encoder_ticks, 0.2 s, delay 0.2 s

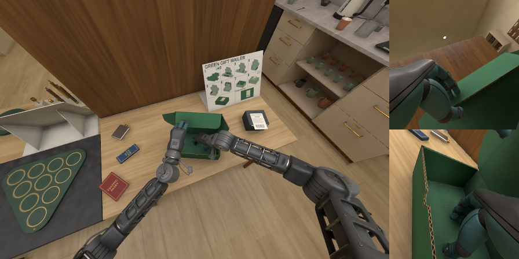R joints 54 35 -81 95 52 -43 13, 522 -36 798, 0 1 -100, 63 77 1, 49, tips 14 15 124, 23 79 126, 6 80 126, -10 40 66. L joints 1 18 -37 116 -66 -31 75, 547 44 975, 86 -17 -48, -47 10 -88, 23, tips 15 -27 124, 24 -67 125, 6 -64 125, -10 -40 66. Torso joints 358. Base. Head 0 60. Camera 227 0 1505, 50 0 -87, 0 -100 0
2661,2451,1122,3127,2636,1558,2199,49,14,15,124,23,79,126,6,80,126,-10,40,66,2060,2254,1625,3363,1298,1697,2900,23,15,-27,124,24,-67,125,6,-64,125,-10,-40,66,358,0,0,2048,2048,2731

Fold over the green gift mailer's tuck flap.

2653,2447,1115,3114,2636,1561,2195,48,13,19,124,24,79,125,6,84,127,-10,40,66,2089,2321,1606,3451,1530,1611,2742,67,15,-4,124,24,-89,125,5,-91,125,-10,-40,66,357,0,0,2048,2047,2731
